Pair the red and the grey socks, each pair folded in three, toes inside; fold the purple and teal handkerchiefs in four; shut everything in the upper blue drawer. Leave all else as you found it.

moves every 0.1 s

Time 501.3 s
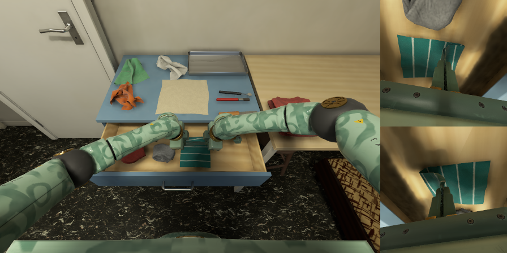C553 R521667345480595524498524403002e577566301 L494667346522595523503476597002e432592286 E500554

R500514482491500500500 L500514482491500500500
R500514482491500500500 L500514482491500500500
R500515482491500500500 L500514482492500500500
R500514483492500500500 L500514483492500501500
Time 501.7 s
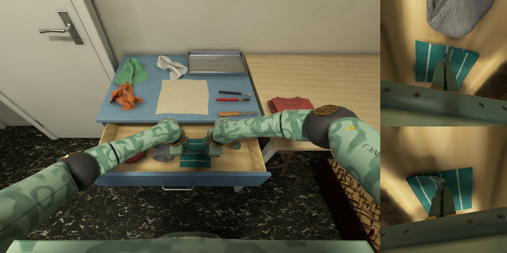C553 R521673337480597511498511401002e576571299 L494673338521597511502488599002e434594284 E500554

R500513483493500500500 L500513484492500501500
R500511484494500500500 L500512485494500500500
R499511484494500500500 L499511485494500500500
R500510486495500500500 L499510486495500500500
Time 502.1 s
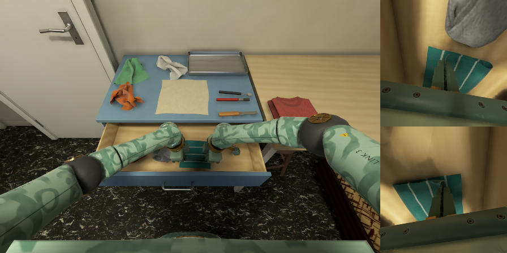C553 R521679331480598502498502400002e574575297 L494679332521598501502498600002e437595283 E500554

R500507491497500500500 L500506491497500500500
hold
hold
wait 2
R500499499499500500510 L500499499499500500510
